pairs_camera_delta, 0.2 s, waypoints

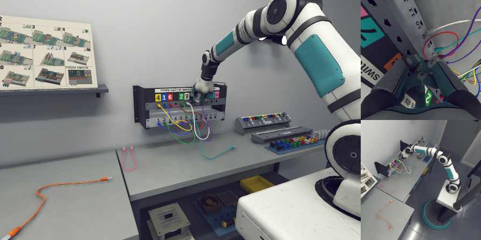R 106 -99 1025, -14 72 68, -88 23 -43, 2, tips 0 -2 143, -14 5 115, 8 13 139, -7 8 136, 20 7 90. Base. Camera 1308, 2 -96 -27

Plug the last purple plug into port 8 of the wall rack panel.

position x=-5 y=-4 z=+5 rotation rx=+1.0 ry=-0.1 rz=+0.5 grip=-2 thumb thumb_x=+0 thumb_y=+14 thumb_z=-11 index index_x=-4 index_y=+1 index_z=-7 middle middle_x=-7 middle_y=-9 middle_z=-6 ring ring_x=+3 ring_y=-5 ring_z=-4 little little_x=-1 little_y=-1 little_z=+4 | base forward=+0 left=+0 turn_left=+0.0
